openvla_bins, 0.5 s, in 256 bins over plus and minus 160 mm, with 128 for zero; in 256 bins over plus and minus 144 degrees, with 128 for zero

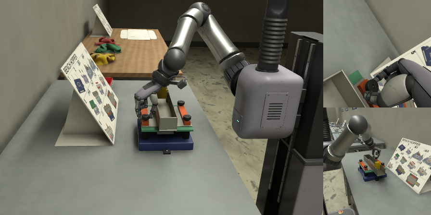R -52 27 1010, -2 93 38, -96 9 -27, 11, tips 12 23 104, 12 56 105, 6 38 53, -8 35 48. Base. Camera 522, 4 -92 -38

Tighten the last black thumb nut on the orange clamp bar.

128 128 128 126 181 150 0 128 127 128 128 129 128 128 128 128 128 129 127 128 128 128
